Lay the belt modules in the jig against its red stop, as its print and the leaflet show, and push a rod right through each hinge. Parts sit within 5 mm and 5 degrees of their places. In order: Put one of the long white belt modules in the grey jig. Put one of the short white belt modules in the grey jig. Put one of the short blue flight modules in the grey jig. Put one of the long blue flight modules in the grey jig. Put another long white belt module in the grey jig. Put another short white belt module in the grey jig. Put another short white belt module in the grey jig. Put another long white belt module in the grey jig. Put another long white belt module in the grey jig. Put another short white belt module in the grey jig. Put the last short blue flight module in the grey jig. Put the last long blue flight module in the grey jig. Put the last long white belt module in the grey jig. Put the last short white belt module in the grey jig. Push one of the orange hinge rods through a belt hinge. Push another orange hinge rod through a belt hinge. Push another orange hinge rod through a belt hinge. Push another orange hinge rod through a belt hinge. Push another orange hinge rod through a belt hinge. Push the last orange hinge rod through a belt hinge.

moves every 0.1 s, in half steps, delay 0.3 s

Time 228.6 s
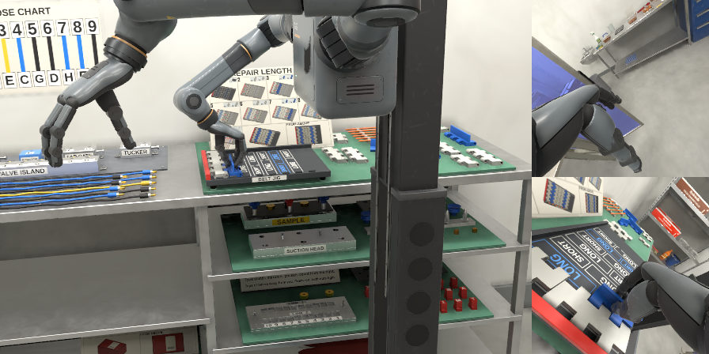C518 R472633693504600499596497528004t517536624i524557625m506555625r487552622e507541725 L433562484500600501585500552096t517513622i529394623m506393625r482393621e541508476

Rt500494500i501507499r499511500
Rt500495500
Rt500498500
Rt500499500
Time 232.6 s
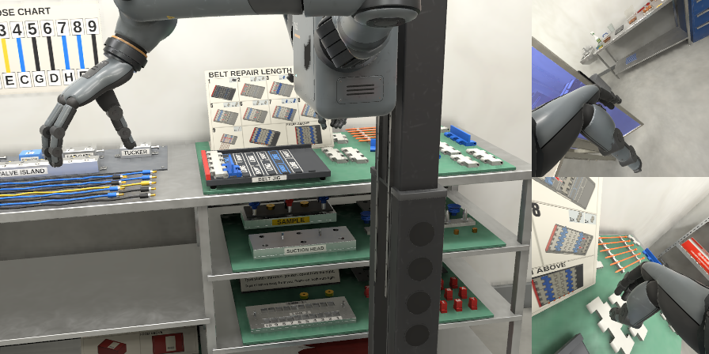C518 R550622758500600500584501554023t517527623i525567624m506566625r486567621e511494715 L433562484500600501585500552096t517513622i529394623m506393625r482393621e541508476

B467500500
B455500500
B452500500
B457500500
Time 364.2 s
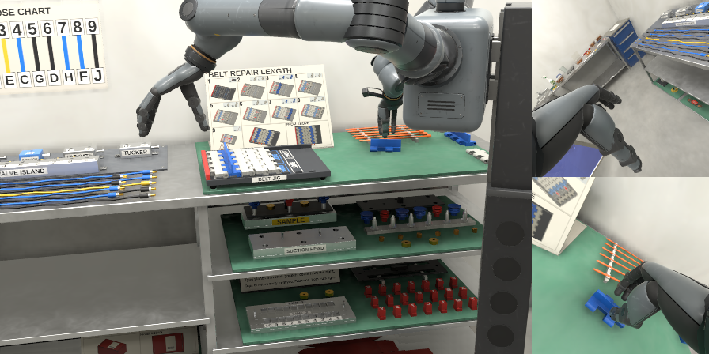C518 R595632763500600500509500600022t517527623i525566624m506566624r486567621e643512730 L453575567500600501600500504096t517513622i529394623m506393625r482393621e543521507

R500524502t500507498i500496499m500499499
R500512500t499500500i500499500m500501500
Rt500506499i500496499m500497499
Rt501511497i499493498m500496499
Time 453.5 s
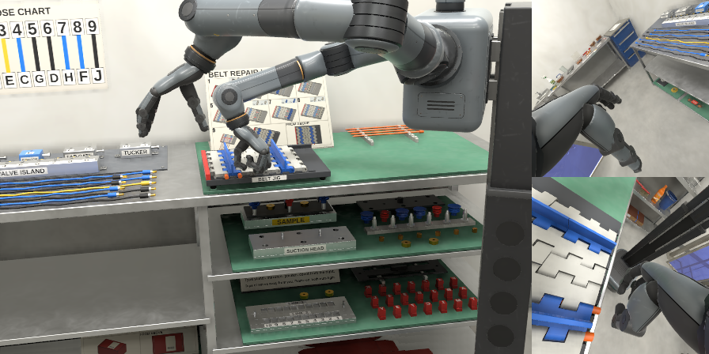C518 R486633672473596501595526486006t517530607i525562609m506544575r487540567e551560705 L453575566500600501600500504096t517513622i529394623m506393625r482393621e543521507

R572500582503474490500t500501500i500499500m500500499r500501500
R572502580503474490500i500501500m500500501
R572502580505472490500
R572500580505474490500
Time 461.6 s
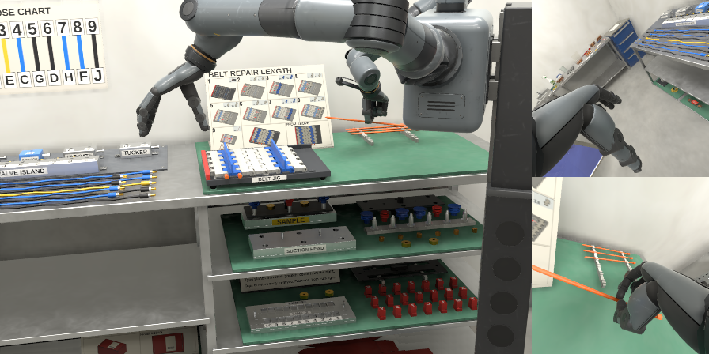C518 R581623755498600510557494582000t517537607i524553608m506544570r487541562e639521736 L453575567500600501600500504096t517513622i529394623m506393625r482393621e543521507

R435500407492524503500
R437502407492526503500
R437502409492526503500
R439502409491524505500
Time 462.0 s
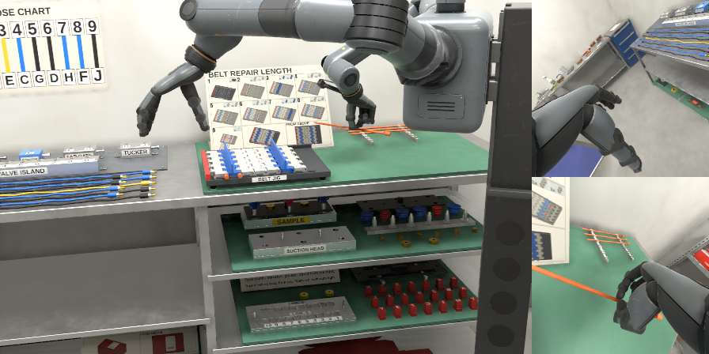C518 R568623734497600504572499570000t517537607i524553608m506544570r487541562e622530743 L453575567500600501600500504096t517513622i529394623m506393625r482393621e543522507

R439502407491524505500
R439502407491524505500
R437502407491524505500
R437502407491524505500
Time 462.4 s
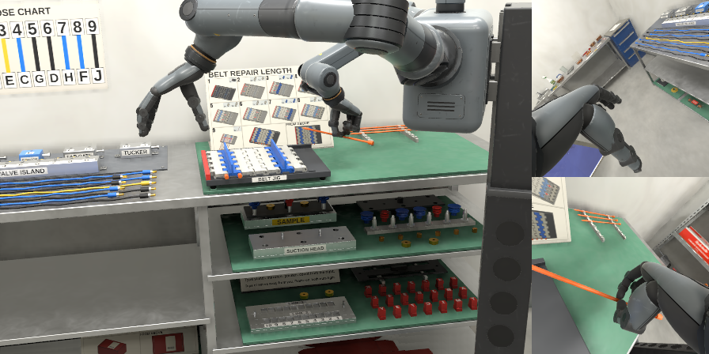C518 R556623717495600500582504557000t517537607i524553608m506544570r487541562e603539744 L453575567500600501600500504096t517513622i529394623m506393625r482393621e543521507

R439500407493526507500
R441500409493524507500
R439502409493524507500
R439502409493524507500
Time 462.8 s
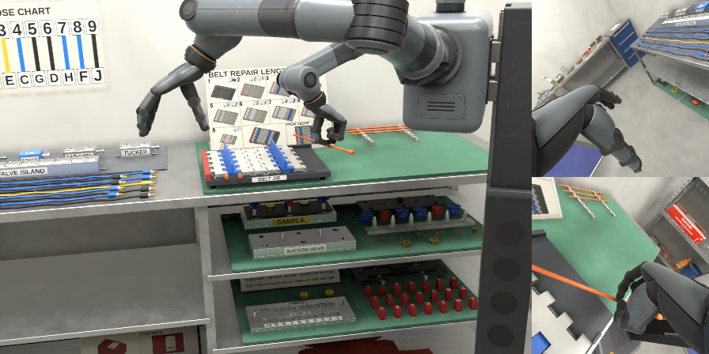C518 R542624696491600496591510540000t517537607i524553608m506544570r487541562e585549739 L453575567500600501600500504096t517513622i529394623m506393625r482393621e543521507

R439502409495524508500
R439500407495524510500
R439500407495524510500
R439502407495524508500
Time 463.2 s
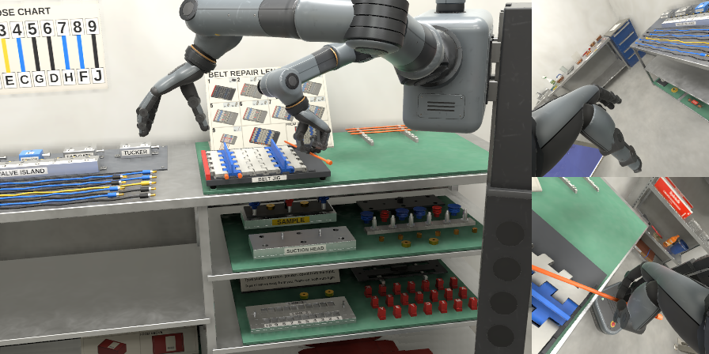C518 R527624673485599494597516520000t517537607i524553608m506544570r487541562e570556729 L453575567500600501600500504096t517513622i529394623m506393625r482393621e543522507

R437504409495524508500
R434518421495520510500
R432536435497516508500
R438550461499510506500
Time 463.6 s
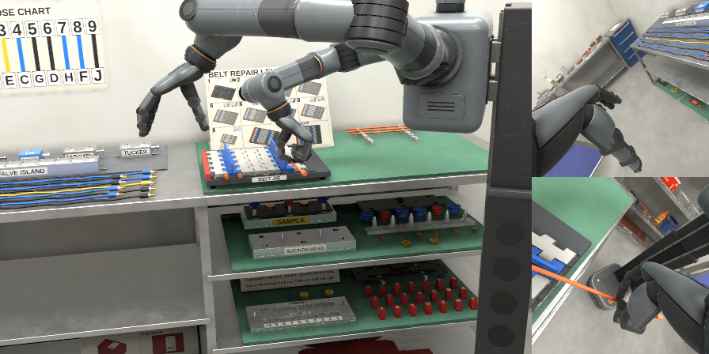C518 R513624653479598495598521501000t517537607i524553608m506544570r487541562e558560715 L453575567500600501600500504096t517513622i529394623m506393625r482393621e543522507

R445556484500504504500
R458552498
R472540503
R485520505
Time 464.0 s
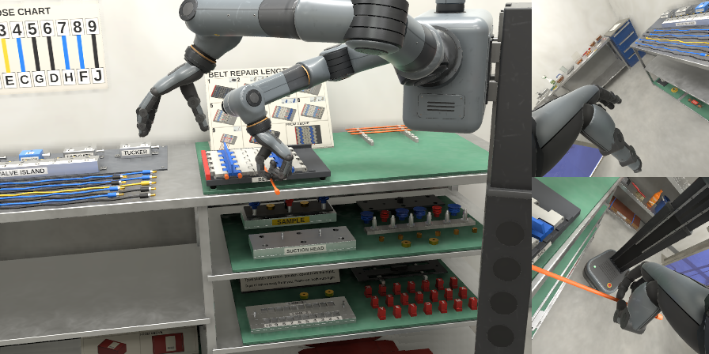C518 R499632641475597496596524490000t517537607i524553608m506544570r487541562e549564699 L453575566500600501600500504096t517513622i529394623m506393625r482393621e543522507

R496506504
hold
hold
R499500506
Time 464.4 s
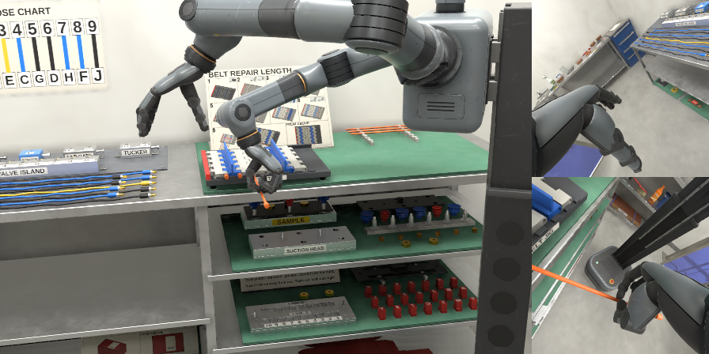C518 R494639640475597496596525490000t517537607i524553608m506544570r487541562e547567692 L453575567500600501600500504096t517513622i529394623m506393625r482393621e543522507

R497500510
R497500514
R498500516
R498500516
R498500518
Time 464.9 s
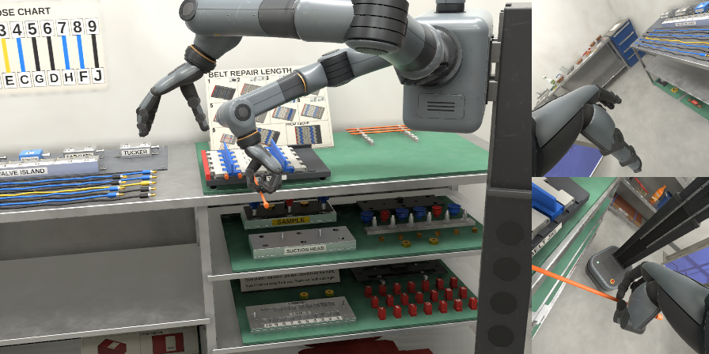C518 R494640642474596496596525491000t517537607i524553608m506544570r487541562e547567692 L453575567500600501600500504096t517513622i529394623m506393625r482393621e543522507

R498500522
R498500522
Rt501501500i500498499
R500498504
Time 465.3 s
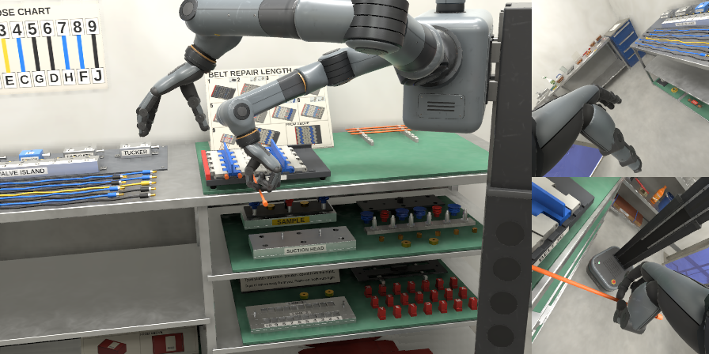C518 R493640645474596496596525490000t517537607i524553608m506544570r487541562e548566694 L453575567500600501600500504096t517513622i529394623m506393625r482393621e543522507

hold
hold
R497500514t500502499i500498499
R495500528m500500499r500500499
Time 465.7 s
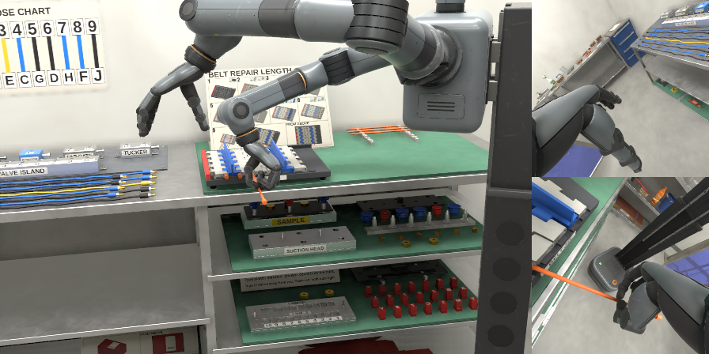C518 R493640648474597496596525491000t517536607i524553608m506544570r487541562e548566696 L453575567500600501600500504096t517513622i529394623m506393625r482393621e543522507

R494500540
R493500548
R492500559
R491500563
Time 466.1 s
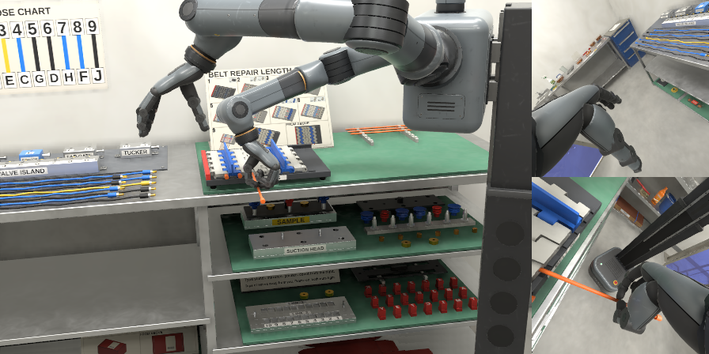C518 R492639651474597496596525491000t517536608i524552608m506544570r487541562e549566697 L453575567500600501600500504096t517513622i529394623m506393625r482393621e543522507

R489500563
R490502555
R493502546
R494500536
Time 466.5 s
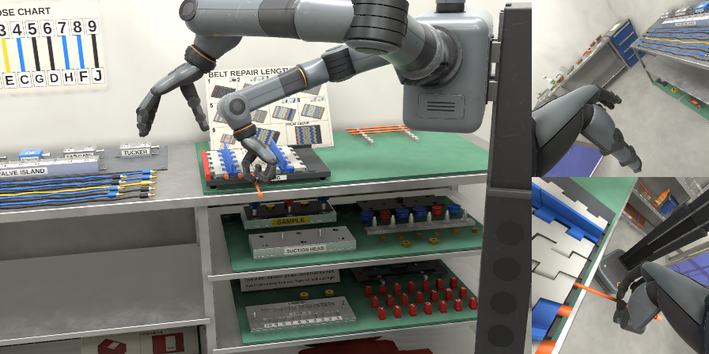C518 R490639661474597496596525490000t517536607i524552608m506544569r487541561e551565702 L453575567500600501600500504096t517513622i529394623m506393625r482393621e543522507

R498498520t500501500i500499500
R499498506t500499500i500501500
Rt500498500
Rt500497500i500503500
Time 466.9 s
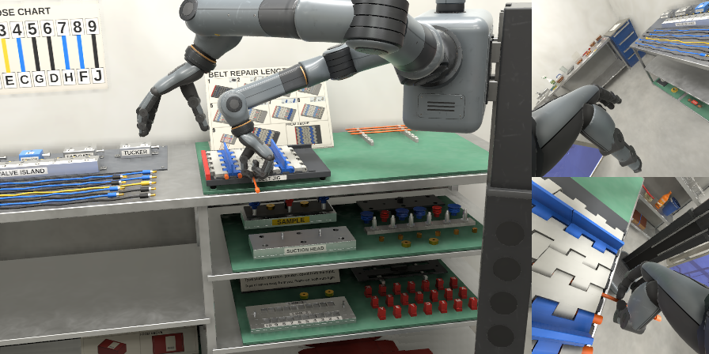C518 R488640673474597495596525490000t517536607i524552608m506544569r487541561e552564705 L453575567500600501600500504096t517513622i529394623m506393625r482393621e543521507

Rt500497500i500503500
Rt500494500i501508500m500500502r500500502
Ri501508500m500500504r500499503
Rt500497500m500500504r500499504
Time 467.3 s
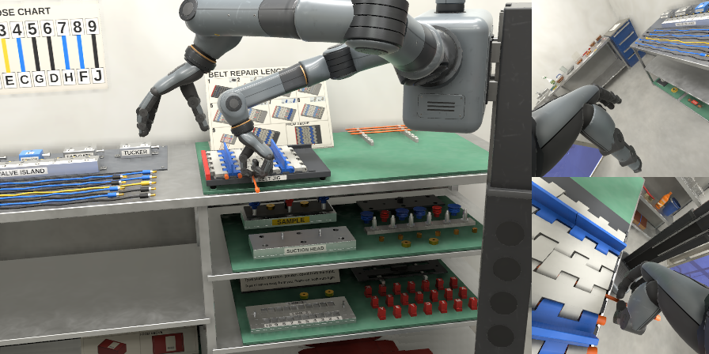C518 R488640674474597496596525490000t517535607i525554608m506544569r487541561e552564705 L453575567500600501600500504096t517513622i529394623m506393625r482393621e543522507

Rm500500503
R500500496m500500502r500500502
R502500480
R506500460r500500501
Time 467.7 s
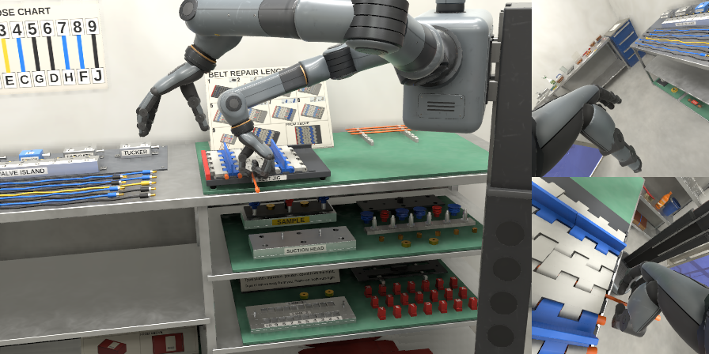C518 R488640674474597496596525490007t517529607i525562608m506544573r487540564e552564705 L453575567500600501600500504096t517513622i529394623m506393625r482393621e543522507

R508502439
R510502423
R514502407
R514502401
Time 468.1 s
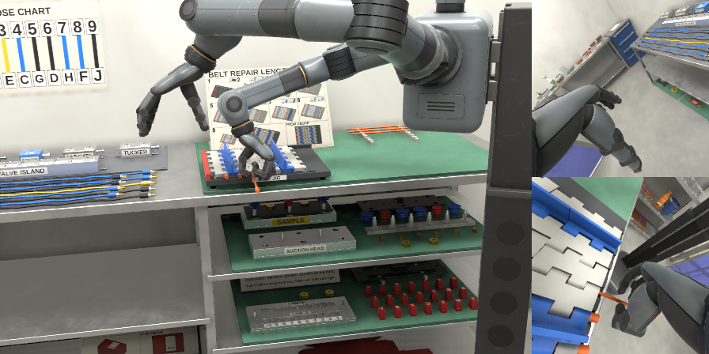C518 R489640670474597495596525491007t517529607i525563609m506544574r487540566e552564704 L453575567500600501600500504096t517513622i529394623m506393625r482393621e543522507

R513502411
R512502427
R506500458
hold
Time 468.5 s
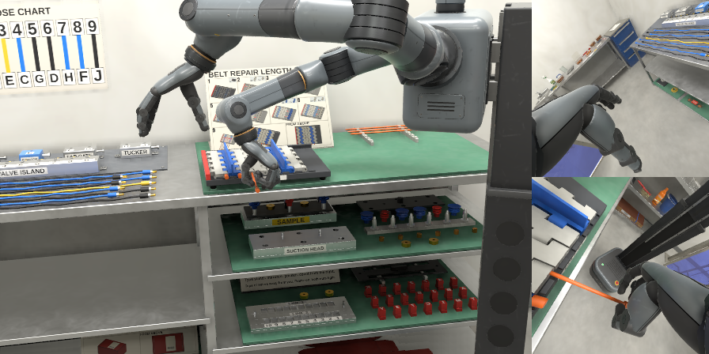C518 R491640651474597496596525491007t517529607i525563609m506544574r487540567e548566696 L453575567500600501600500504096t517513622i529394623m506393625r482393621e543522507

hold
R502500502
hold
R502502500
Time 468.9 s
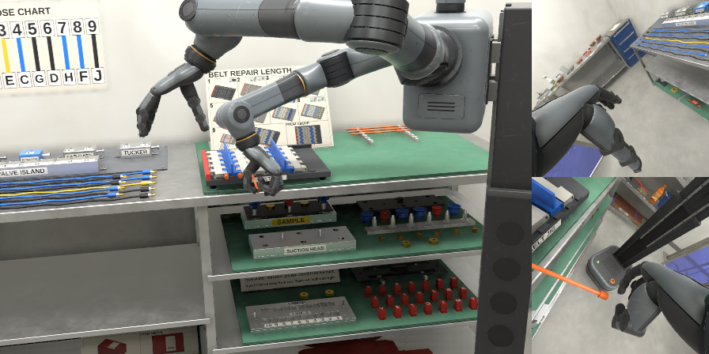C518 R493640640474597496596525491007t517529607i525563609m506544574r487540567e547567691 L453575566500600501600500504096t517513622i529394623m506393625r482393621e543522507

R509508509
R514514520
R509512533
R501506544
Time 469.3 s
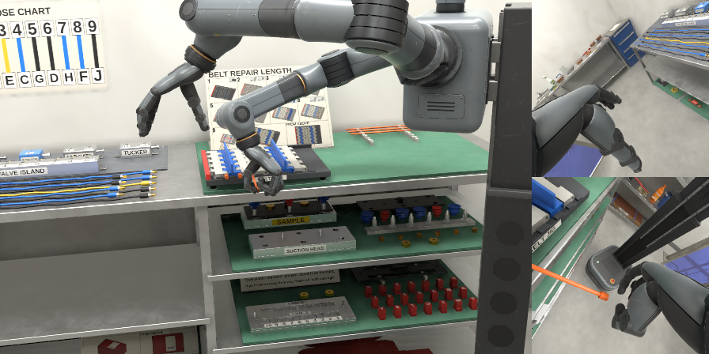C518 R493641641474596496596525491007t517529607i525563609m506544574r487540567e547567691 L453575567500600501600500504096t517513622i529394623m506393625r482393621e543522507

R494500556
R491498567
R490498579
R489498585
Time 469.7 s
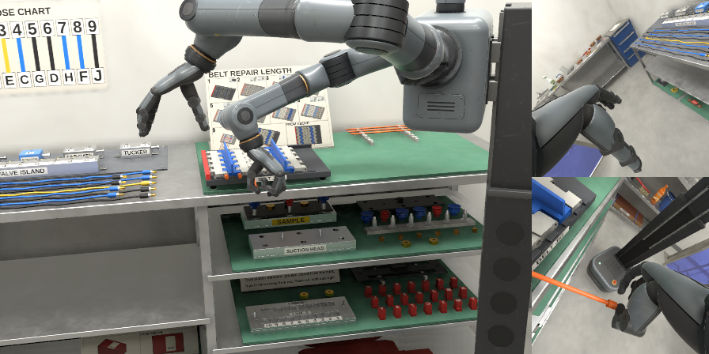C518 R495643647474596496596526490007t517529607i525563609m506544574r487540567e549568696 L453575567500600501600500504096t517513622i529394623m506393625r482393621e543521507

R492498582
R493498568
R495500552
R497500534
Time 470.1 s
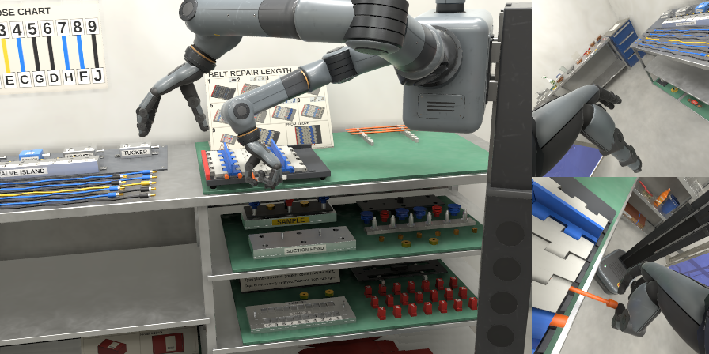C518 R493643661474597495596525490007t517529607i525563609m506544574r487540567e552566704 L453575567500600501600500504096t517513622i529394623m506393625r482393621e543521507

R498500518
Rt501500500
hold
hold
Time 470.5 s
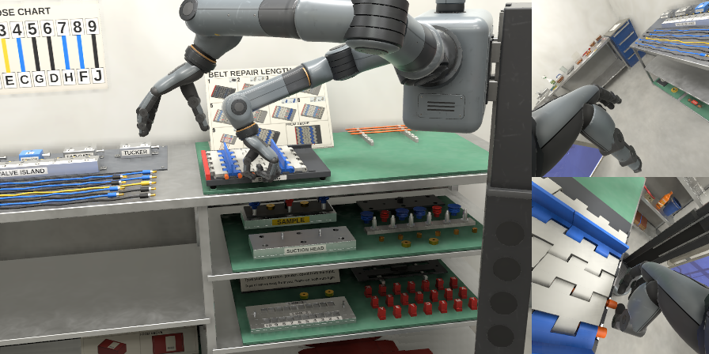C518 R491642675474597495596525490007t517529607i525563609m506544574r487540567e554565708 L453575567500600501600500504096t517513622i529394623m506393625r482393621e543521507

R503484488
R508466481
R522450486
R536440500500498500500t500502500i500498500
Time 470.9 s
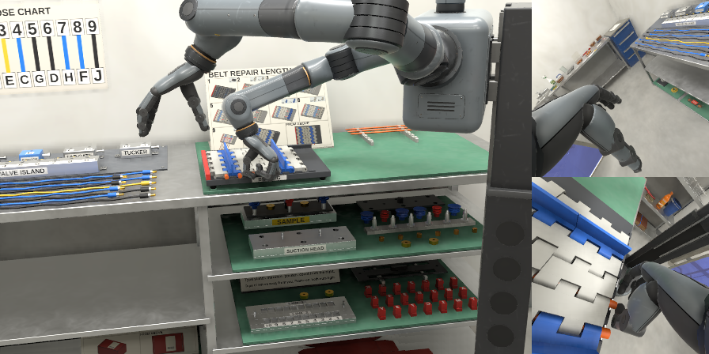C518 R491642676474597496596525490007t517529607i525563609m506544574r487540567e554565708 L453575567500600501600500504096t517513622i529394623m506393625r482393621e543521507

R552442525500492498500
R563454549502486496500
R567476567503480492500
R566494579503476490500t500502499i500498499m500500497r500500497
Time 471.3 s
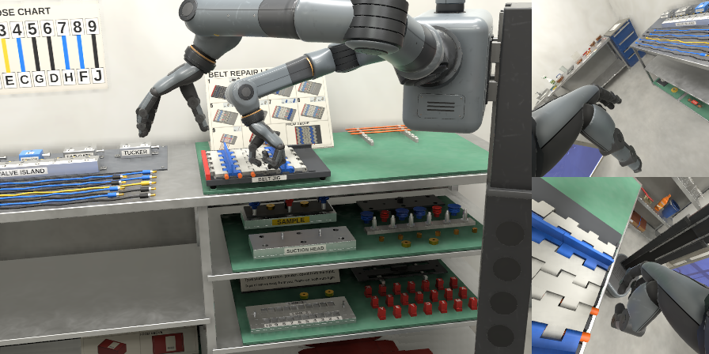C518 R497631674474596496596526492006t518530607i525562609m506544574r487540567e557560714 L453575566500600501600500504096t517513622i529394623m506393625r482393621e543522507

R566502585503476490500t500499500i500499500m500500501r500501500
R566502585505474490500t500502499i500498499m500500499r500500499
R568500583505474490500t500500501i500501501m500500502r500500502
R566500583505474492500
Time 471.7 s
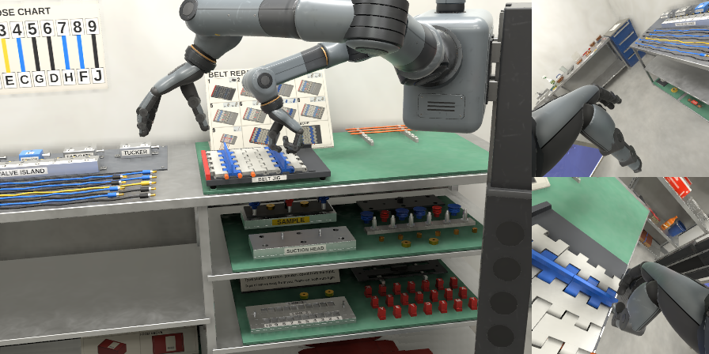C518 R510626687478597494597522505004t518531607i525561608m506544574r487540566e567555727 L453575567500600501600500504096t517513622i529394623m506393625r482393621e543522507

R564502583507476493500
R566502583507476493500
R566500583507474493500
R566500581507474493500
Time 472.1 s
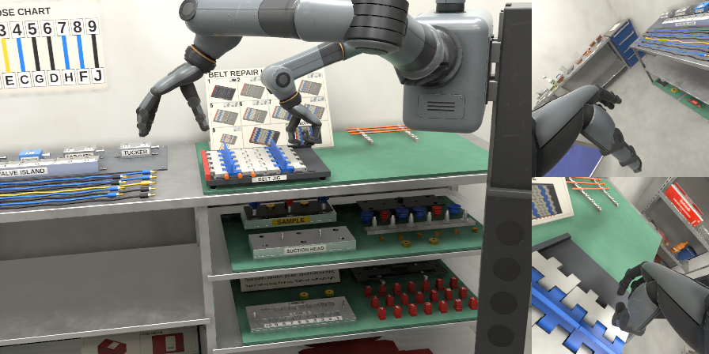C518 R526626708486599494595515527003t517532608i525561609m506543575r487540567e581550736 L453575567500600501600500504096t517513622i529394623m506393625r482393621e543522507

R566500581507474493500
R566500581507474495500
R566500581509476495500
R566500583509476495500
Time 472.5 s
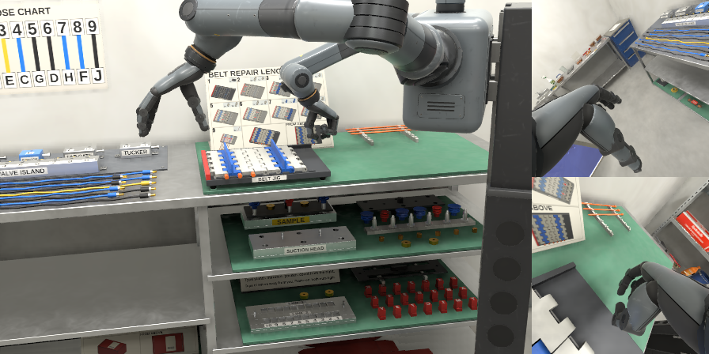C518 R541627726492600496589509545004t517532608i525561609m506544575r487540567e595544742 L453575567500600501600500504096t517513622i529394623m506393625r482393621e543522507

R564500583509474495500
R566502581508474497500
R566500581508474497500
R568500581510474497500
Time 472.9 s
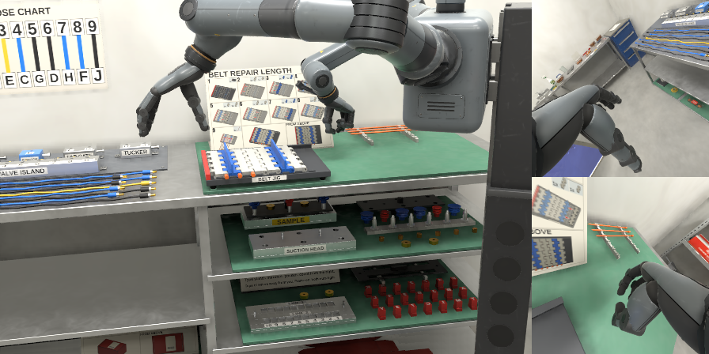C518 R555627744496600500578503562004t517532608i525561609m506544575r487540567e610537744 L453575567500600501600500504096t517513622i529394623m506393625r482393621e543522507

R566500581510474497500
R566500581508476497500
R566500581508476499500
R568500583510474499500
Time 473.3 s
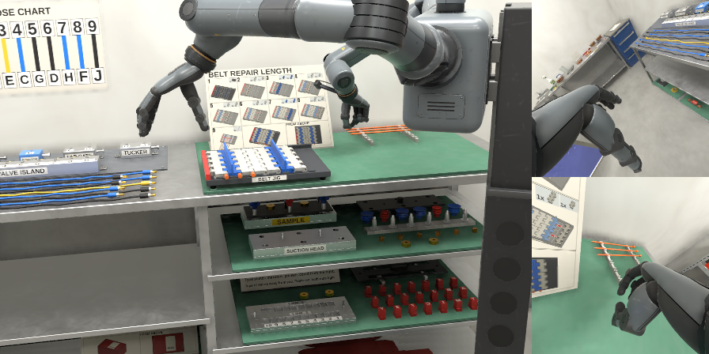C518 R570627762497600506564497576004t517532608i525561609m506544575r487540567e625530742 L453575567500600501600500504096t517513622i529394623m506393625r482393621e543522507

R568500581510474499500
R568498581510474499500
R566498581510474499500
R566500581510474501500
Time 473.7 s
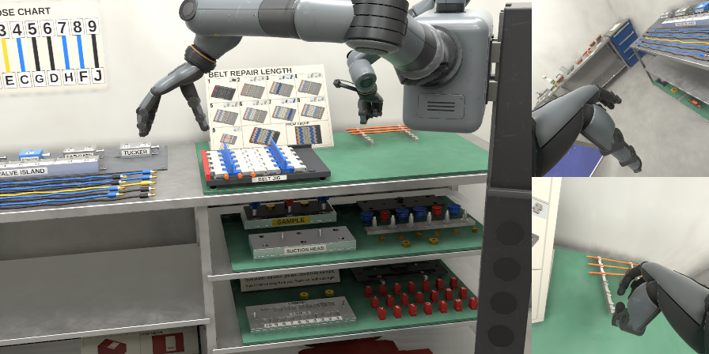C518 R584628781497599512548491587004t518532608i525561609m506544575r487540567e637524738 L453575567500600501600500504096t517513622i529394623m506393625r482393621e543522507

R566500581510474501500
R564502577508476501500
R554516566506480503500
R541528550506484503500
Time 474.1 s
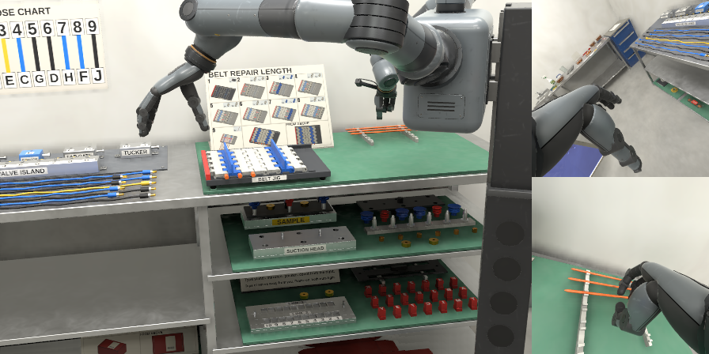C518 R599628799494598518530485594004t518532608i525561609m506544575r487540567e643519733 L453575567500600501600500504096t517513622i529394623m506393625r482393621e543522507

R523536529
R509536511502496500500
R500522502
hold
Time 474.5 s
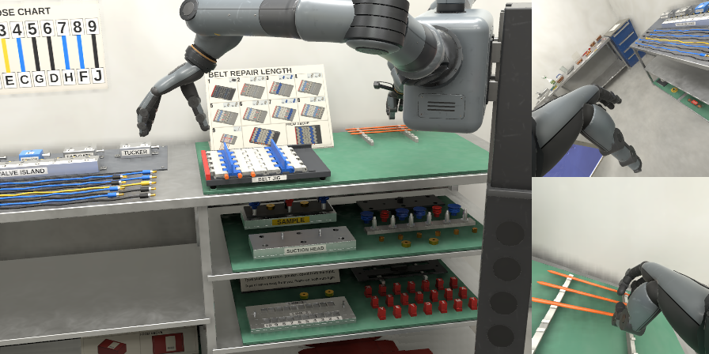C518 R609631811491597520517482597004t518532608i525561609m506544575r487540567e643520734 L453575567500600501600500504096t517513622i529394623m506393625r482393621e543521507

R500500500
hold
R500502500
R500514500
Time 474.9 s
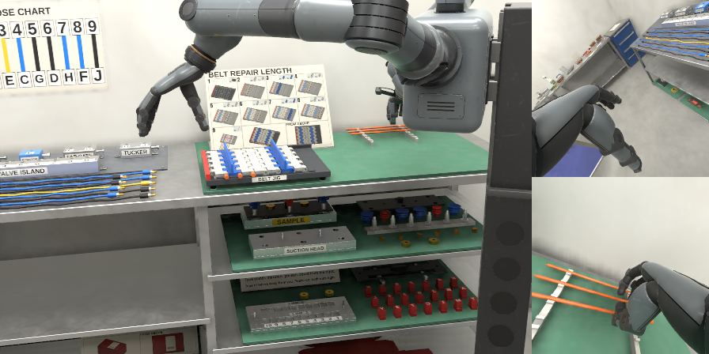C518 R610636812490597521515481597004t518532608i525561609m506544575r487540567e641523736 L453575567500600501600500504096t517513622i529394623m506393625r482393621e543521507

R500528500
R500536500
R500538500
R500532500
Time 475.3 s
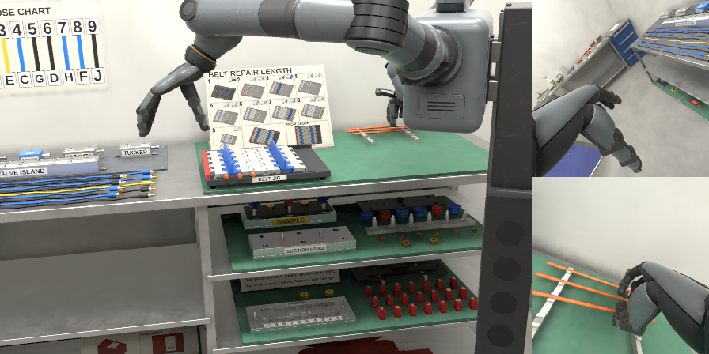C518 R610638812490597521515481597004t518532608i525561609m506544575r487540567e640524736 L453575567500600501600500504096t517513622i529394623m506393625r482393621e543521507

R500524500
R500512498
hold
hold
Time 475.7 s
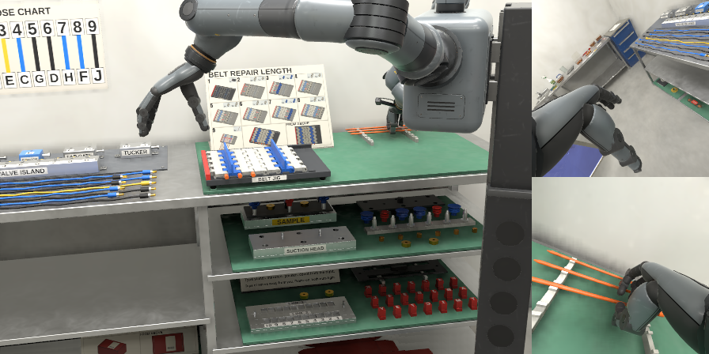C518 R610645813490597521515481597004t518532608i525561609m506544575r487540567e637529739 L453575567500600501600500504096t517513622i529394623m506393625r482393621e543522507

Rt500503500i500497500
Rt500505500i500495500
hold
Rt500499500i500495500
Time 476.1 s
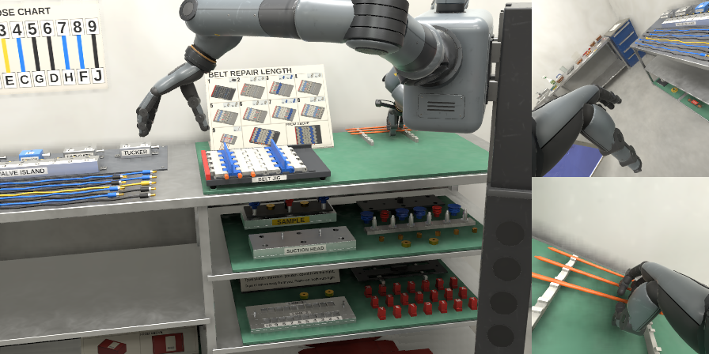C518 R610646812490597521515481597004t518532608i525561609m506544575r487540567e636530739 L453575567500600501600500504096t517513622i529394623m506393625r482393621e543522507

Ri500495500
Ri500495500
Rt500503499i500499499m500500499r500500499
Ri500500499m500500497r500500498
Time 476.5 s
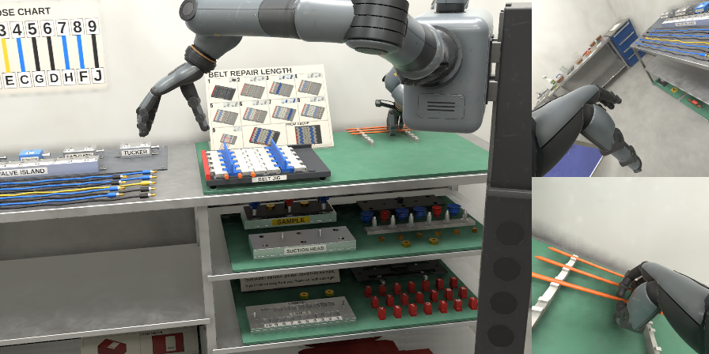C518 R610646812490597521515481597000t517534608i525555609m506544575r487540567e636530739 L453575567500600501600500504096t517513622i529394623m506393625r482393621e543522507

Rt500504499i500499499r500500497
R500494500m500500497r500500497
R502486500m500500498
R500478500m500500498r500500498
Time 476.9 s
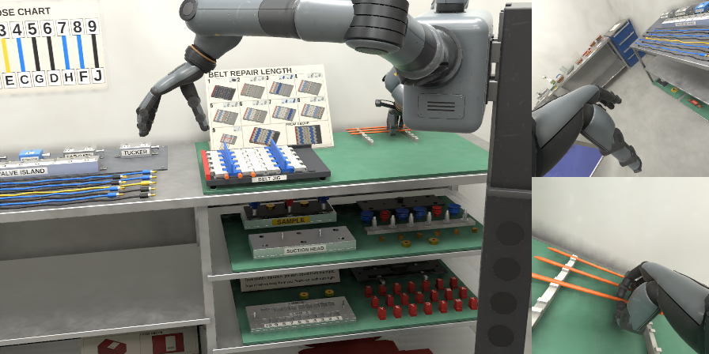C518 R610646812490597521515481597000t517535608i524553609m506544573r487540566e636530739 L453575567500600501600500504096t517513622i529394623m506393625r482393621e543522507

R500476500
R500476500
R500478500
R500486500
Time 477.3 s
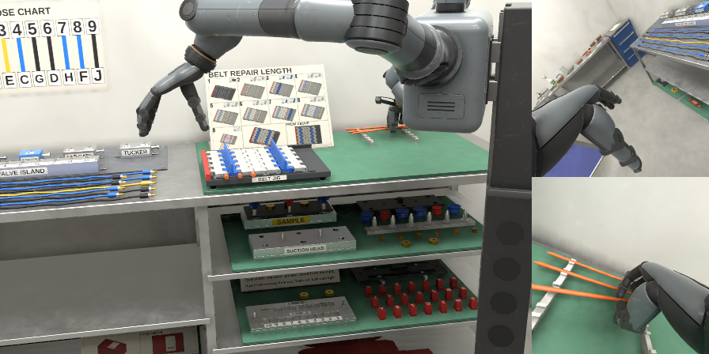C518 R610644812490597521515481597000t517535608i524553609m506544571r487540563e637528738 L453575567500600501600500504096t517513622i529394623m506393625r482393621e543522507

hold
hold
hold
R502482500
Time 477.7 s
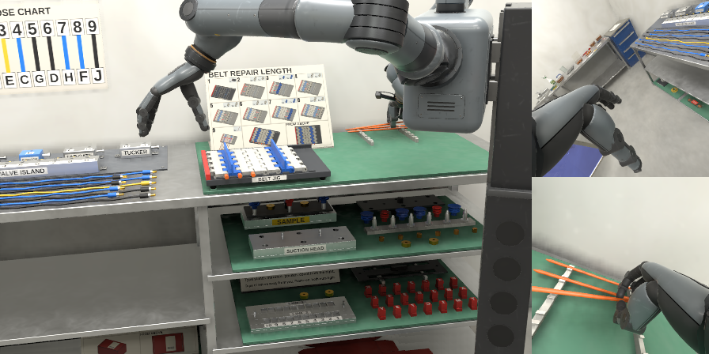C518 R610639812490597521515481597000t517535608i524553609m506544570r487540562e639525737 L453575567500600501600500504096t517513622i529394623m506393625r482393621e543522507

R500460498
R499440494500502500500
R492430483500506500500e535462469
R479442454498512500500e535468469
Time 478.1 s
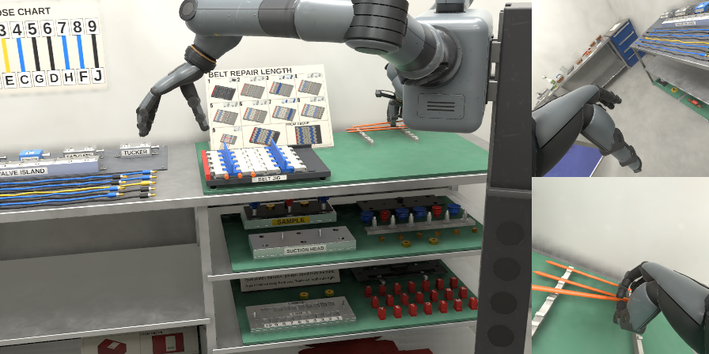C518 R610637813490597521515481597000t517535608i524553609m506544570r487540562e640524737 L453575567500600501600500504096t517513622i529394623m506393625r482393621e543522507

R466466424494518499500
R459486409492522499500
R451498405492524499500
R452504403492524499500
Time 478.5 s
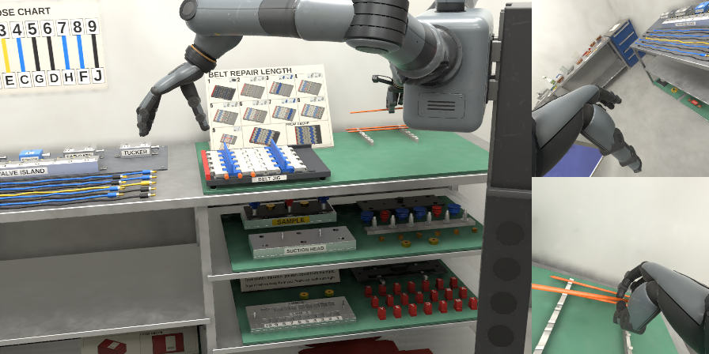C518 R607624805492597521522481596000t517535608i524553609m506544570r487540562e646516731 L453575567500600501600500504096t517513622i529394623m506393625r482393621e543521507

R454504403492524499500
R454504403492526499500
R454504403492526499500
R452504403492524499500
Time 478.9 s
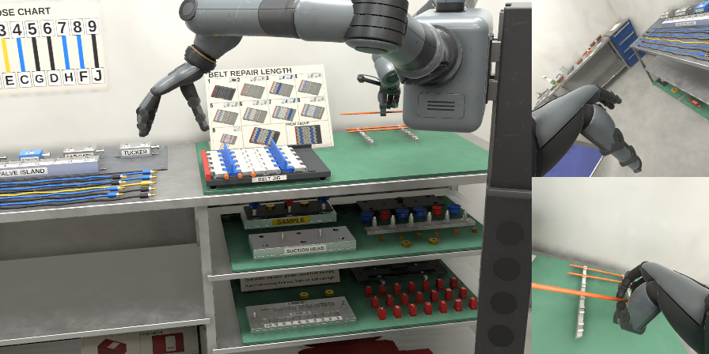C518 R598623787495598517536486592000t517535608i524553609m506544570r487540562e647515729 L453575567500600501600500504096t517513622i529394623m506393625r482393621e543521507

R452502403492524501500
R451502405492526501500
R451504405492526501500
R450504404492526501500
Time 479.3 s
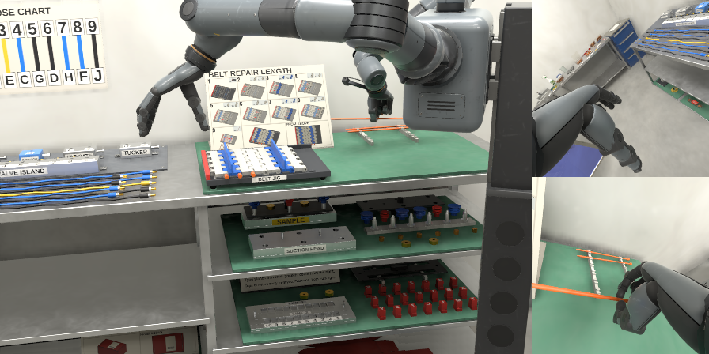C518 R587623763498599512554491583000t517535608i524553609m506544570r487540562e642519734 L453575567500600501600500504096t517513622i529394623m506393625r482393621e543521507

R447502406492526501500e431536527
R447502408492526503500e424534520
R447502408492526503500
R447502408492528503500
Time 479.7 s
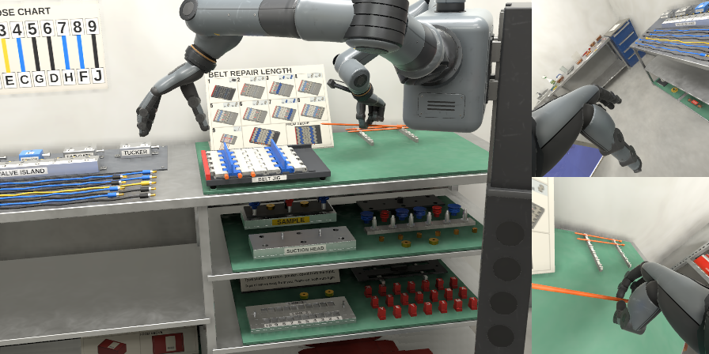C518 R577623742499600507570496571000t517535608i524553609m506544570r487540562e631527740 L453575567500600501600500504096t517513622i529394623m506393625r482393621e543521507

R445502408491528505500
R445502410491526505500
R445502410491526505500
R443500410491528505500
